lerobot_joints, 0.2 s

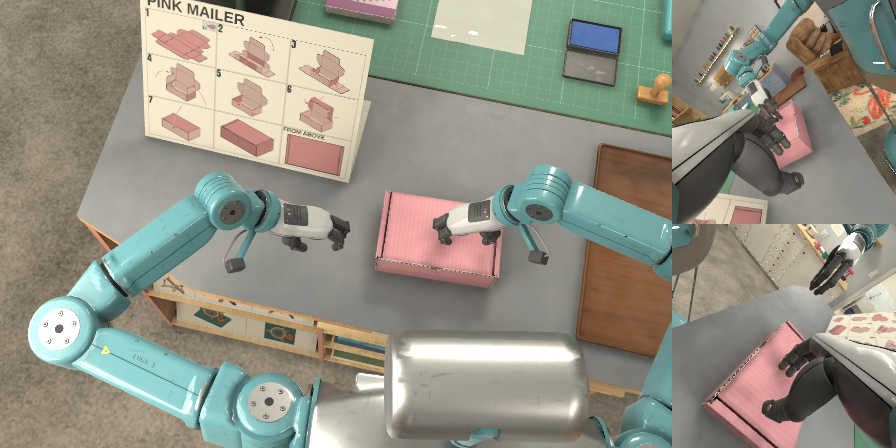R joints 96 31 -86 105 94 -64 -19, 454 -32 94, 6 -12 -99, 0 99 -12, 51, tips 15 14 124, 21 80 125, 4 79 126. L joints 83 81 -68 126 119 -57 -39, 389 223 143, 4 -17 -98, -22 96 -17, 40, tips 15 -19 124, 21 -75 126, 4 -75 126. Torso joints 262. Base. Camera -30 147 1283, 37 4 -93, 14 -99 1
{"right_j1.pos": 96.0, "right_j2.pos": 30.9, "right_j3.pos": -85.6, "right_j4.pos": 104.9, "right_j5.pos": 93.5, "right_j6.pos": -63.7, "right_j7.pos": -18.9, "right_grip.pos": 53, "right_thumb_x.pos": 15.0, "right_thumb_y.pos": 14.1, "right_thumb_z.pos": 124.2, "right_index_x.pos": 21.3, "right_index_y.pos": 80.1, "right_index_z.pos": 125.5, "right_middle_x.pos": 3.7, "right_middle_y.pos": 79.4, "right_middle_z.pos": 125.5, "left_j1.pos": 82.6, "left_j2.pos": 80.5, "left_j3.pos": -68.2, "left_j4.pos": 125.6, "left_j5.pos": 118.5, "left_j6.pos": -56.9, "left_j7.pos": -39.3, "left_grip.pos": 42, "left_thumb_x.pos": 14.7, "left_thumb_y.pos": -19.5, "left_thumb_z.pos": 124.1, "left_index_x.pos": 21.3, "left_index_y.pos": -74.7, "left_index_z.pos": 125.5, "left_middle_x.pos": 3.8, "left_middle_y.pos": -74.5, "left_middle_z.pos": 125.6, "t1.pos": 262.2, "forward.pos": 0.0, "left.pos": 0.0, "turn_left.pos": 0.0}

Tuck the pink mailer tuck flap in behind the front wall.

{"right_j1.pos": 95.7, "right_j2.pos": 37.9, "right_j3.pos": -82.3, "right_j4.pos": 109.8, "right_j5.pos": 96.3, "right_j6.pos": -62.3, "right_j7.pos": -18.0, "right_grip.pos": 53, "right_thumb_x.pos": 14.7, "right_thumb_y.pos": 14.4, "right_thumb_z.pos": 124.0, "right_index_x.pos": 21.1, "right_index_y.pos": 79.1, "right_index_z.pos": 125.5, "right_middle_x.pos": 3.7, "right_middle_y.pos": 79.5, "right_middle_z.pos": 125.5, "left_j1.pos": 82.6, "left_j2.pos": 80.4, "left_j3.pos": -68.2, "left_j4.pos": 125.7, "left_j5.pos": 118.4, "left_j6.pos": -56.9, "left_j7.pos": -39.2, "left_grip.pos": 58, "left_thumb_x.pos": 14.8, "left_thumb_y.pos": -11.3, "left_thumb_z.pos": 124.0, "left_index_x.pos": 21.3, "left_index_y.pos": -82.3, "left_index_z.pos": 125.4, "left_middle_x.pos": 3.8, "left_middle_y.pos": -82.2, "left_middle_z.pos": 125.5, "t1.pos": 262.3, "forward.pos": 0.0, "left.pos": 0.0, "turn_left.pos": 0.0}
